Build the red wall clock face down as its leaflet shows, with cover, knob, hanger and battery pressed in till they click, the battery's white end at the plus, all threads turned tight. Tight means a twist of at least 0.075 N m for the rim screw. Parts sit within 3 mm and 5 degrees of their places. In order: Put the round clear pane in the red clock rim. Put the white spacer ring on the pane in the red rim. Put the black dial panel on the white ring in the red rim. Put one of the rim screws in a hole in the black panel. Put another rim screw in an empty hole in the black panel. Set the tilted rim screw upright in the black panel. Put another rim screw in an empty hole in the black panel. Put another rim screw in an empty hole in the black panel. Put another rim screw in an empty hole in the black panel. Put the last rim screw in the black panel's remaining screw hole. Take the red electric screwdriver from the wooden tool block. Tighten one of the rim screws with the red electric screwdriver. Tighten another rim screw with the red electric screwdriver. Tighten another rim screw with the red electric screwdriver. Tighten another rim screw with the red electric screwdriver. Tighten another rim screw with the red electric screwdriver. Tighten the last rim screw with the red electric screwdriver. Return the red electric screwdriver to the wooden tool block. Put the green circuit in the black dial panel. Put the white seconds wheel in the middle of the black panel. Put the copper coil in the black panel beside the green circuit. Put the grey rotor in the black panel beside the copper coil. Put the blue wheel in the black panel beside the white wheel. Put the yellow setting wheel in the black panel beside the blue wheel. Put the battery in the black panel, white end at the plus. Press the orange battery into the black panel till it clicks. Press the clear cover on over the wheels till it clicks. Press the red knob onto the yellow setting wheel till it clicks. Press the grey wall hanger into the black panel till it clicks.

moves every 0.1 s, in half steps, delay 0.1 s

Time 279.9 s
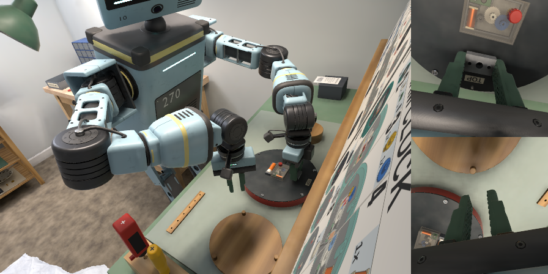C535 R501634373501600500400501500020e434564340 L549651395500600500560500580035e549582471

L503506501
L503510501500502500500
L501510502
L499508503
L498506501
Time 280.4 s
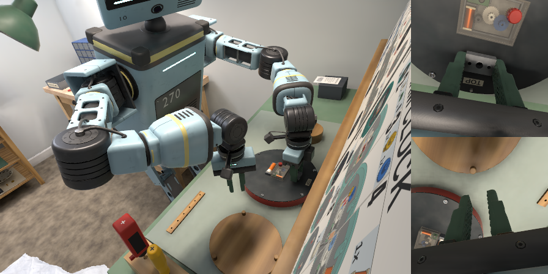C535 R501634373501600500400501500020e434564340 L550653396500600500560500580035e549583471

L498504501
L498502501
L498504501
hold
L500504500
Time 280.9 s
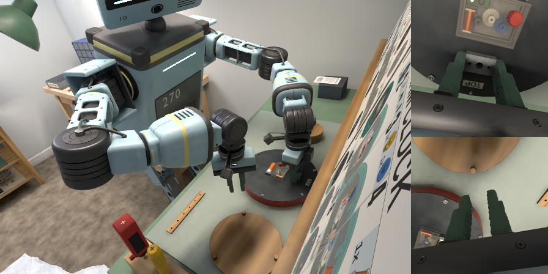C535 R501634373501600500400501500020e434564340 L550654396500600500560500580035e549584471

L500504500
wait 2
L500504500
L500506500
L500512500
L500516500
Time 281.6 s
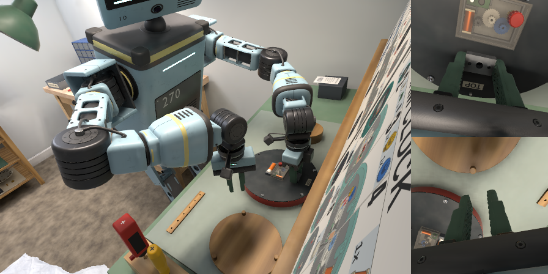C535 R501634373501600500400501500020e434563340 L550655396500600500560500580035e549584471

L500520500
L500524500
L501524502
L501526502
hold
hold
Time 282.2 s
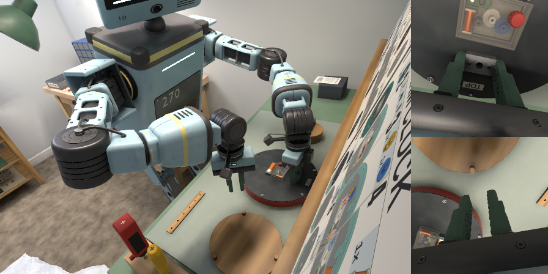C535 R501635373501600500400501500020e434564340 L550655396501600500560500580035e548585471

L501522502
L501516502e500500500
L501510502e503496501
L501504502
L501500502
hold
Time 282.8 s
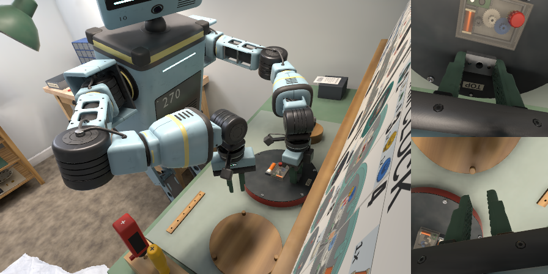C535 R501635373500600500400500500020e434564340 L550655396501600500560500580035e549584471

L501498502
hold
hold
L500498500500500500510
hold
hold
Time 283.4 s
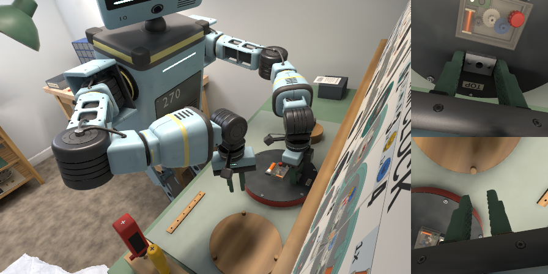C535 R501634373501600500400501500020e434563340 L550655396501600500560500580045e549583471

hold
R500502500500500500540 L500498500
R500500500500500500540 L498492501
R500500500500500500540 L498482505501494502500
R500500500500500500540 L497472512501482502500
R500502500500500500527 L494464521503466501500
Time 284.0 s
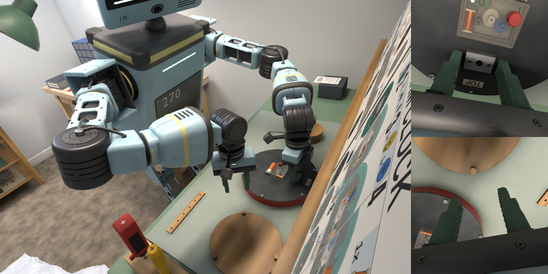C535 R501634373501600500400501500053e434563340 L549653396500600500559500581045e549582472

L491460531504450503500
L489460541503436505500
L487462546504430507500e529484541
L485462547504426507540e529482541
L486462545504426507540e528484544
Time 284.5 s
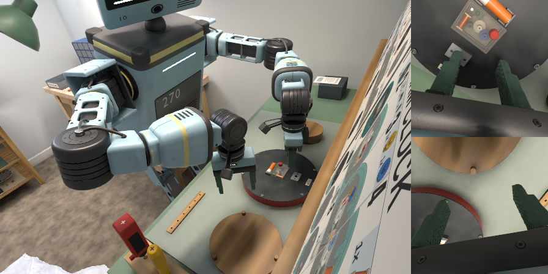C535 R501634373501600500400501500080e434564340 L547642405497600502515499599045e556578480

L487464546504426507540
L486460545502424508540
L486460545500424509531
L486462545500426509500
R500500500 L488462544499426507500e517484554
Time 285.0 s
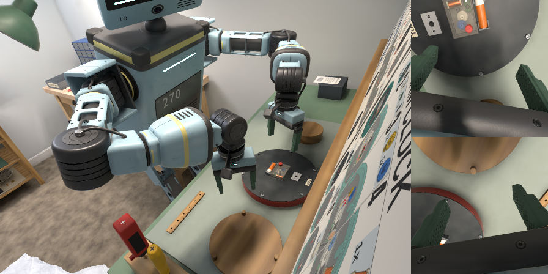C535 R501634373501600500400501500080e434564340 L543631417490600498447497585108e563575494

L488462544499426507500
L489462541498428505500
L488468539498432505500
L492470533498442505500
L494478523498460505500
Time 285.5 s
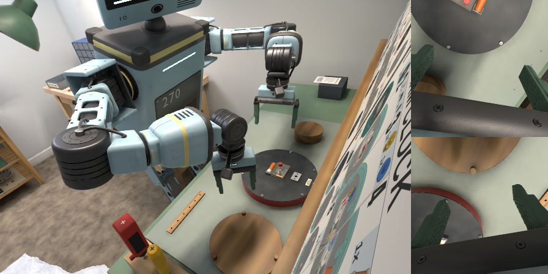C535 R501634373501600500400501500080e434564340 L540621429490599488406494533110e567572508

L497488512499476503500
L500496504
hold
hold
hold
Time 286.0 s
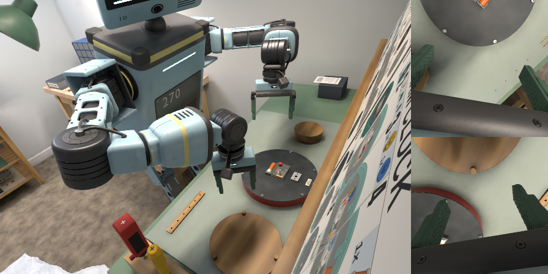C535 R501634373501600500400501500080e434564340 L539618432491599485401493513110e568571513

hold
hold
hold
hold
hold
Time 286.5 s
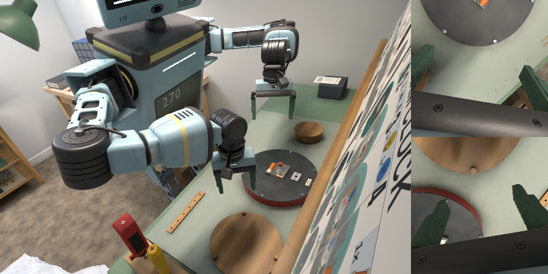C535 R501634373501600500400501500080e434563340 L539618432491599486401493513110e568571512

hold
hold
hold
hold
hold
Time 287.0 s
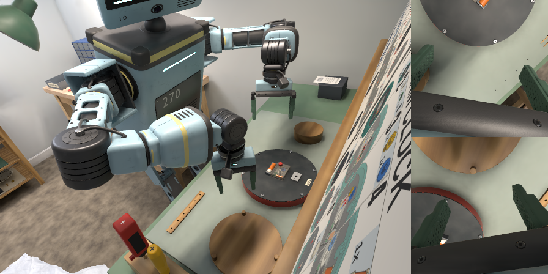C535 R501634373501600500400501500080e434563340 L539618432491599486401493513110e568571512

done
